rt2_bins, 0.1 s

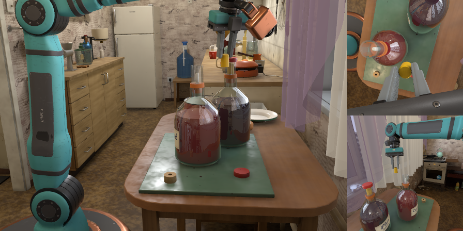R 583 175 357, -15 20 -97, 80 61 0, 23. Camera 762 -828 442, -31 91 -26, 95 32 -3

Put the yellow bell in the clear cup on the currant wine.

0 114 128 135 128 128 128 208
